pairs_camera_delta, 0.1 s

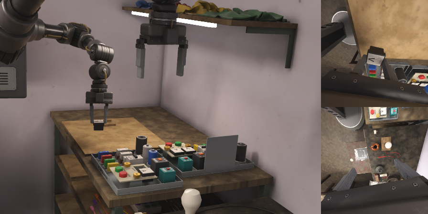R 1 -89 1066, -6 97 25, 84 -8 54, 110. L -260 58 1746, -1 100 -5, 98 2 20, 45. Camera 628, 7 -97 -25

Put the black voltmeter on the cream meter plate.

R: position x=+0 y=+0 z=+0 rotation rx=+0.1 ry=+0.0 rz=+0.0 | L: position x=+35 y=+16 z=-54 rotation rx=-0.1 ry=-2.3 rz=-1.0 grip=-12
